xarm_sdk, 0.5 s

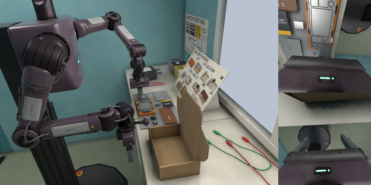R 292 -184 753, 0 0 -100, 0 -100 0, 110. L 413 175 814, 0 0 -100, -100 4 0, 0. Base. Camera 276 -855 1395, 11 88 -47, 98 -17 -8
right.set_servo_cartesian([292.3, -184.4, 753.3, 179.9, 0.1, 0.0])
right.set_gripper_position(850)
left.set_servo_cartesian([412.7, 174.7, 813.9, 179.9, 0.0, -92.5])
left.set_gripper_position(0)
base.move(0.0, 0.0, 0.0)

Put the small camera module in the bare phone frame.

right.set_servo_cartesian([292.1, -185.0, 753.1, 180.0, 0.1, 0.0])
left.set_servo_cartesian([403.2, 76.0, 823.1, 179.9, 0.0, -92.6])
left.set_gripper_position(89)
base.move(-0.1, 0.1, 0.0)
